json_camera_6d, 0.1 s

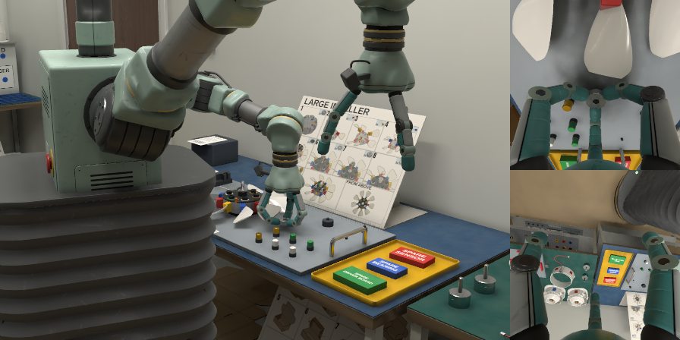R 186 -33 1012, 0 96 27, -36 -26 90, 142, tips 0 -82 147, 71 41 147, -71 41 147. L 70 130 1600, 0 96 27, 31 -26 92, 22, tips 0 20 132, 15 -9 132, -17 -9 132. Base. Camera 584, 0 -96 -27
{"right": {"position": [0.186, -0.033, 1.012], "rotation": [-0.935, 0.093, -0.343, -0.355, -0.256, 0.899], "gripper": 0.142, "thumb": [0.000, -0.082, 0.147], "index": [0.071, 0.041, 0.147], "middle": [-0.071, 0.041, 0.147]}, "left": {"position": [0.070, 0.130, 1.600], "rotation": [-0.951, -0.086, 0.297, 0.309, -0.255, 0.916], "gripper": 0.022, "thumb": [0.000, 0.020, 0.132], "index": [0.015, -0.009, 0.132], "middle": [-0.017, -0.009, 0.132]}, "base": [0.000, 0.000, 0.000]}

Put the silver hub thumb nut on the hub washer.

{"right": {"position": [0.186, -0.033, 1.012], "rotation": [-0.935, 0.093, -0.343, -0.355, -0.257, 0.899], "gripper": 0.142, "thumb": [0.000, -0.082, 0.147], "index": [0.071, 0.041, 0.147], "middle": [-0.071, 0.041, 0.147]}, "left": {"position": [0.067, 0.086, 1.591], "rotation": [-0.961, -0.078, 0.265, 0.276, -0.258, 0.926], "gripper": 0.008, "thumb": [0.000, 0.010, 0.125], "index": [0.002, -0.001, 0.122], "middle": [-0.002, -0.001, 0.122]}, "base": [0.000, 0.000, 0.000]}
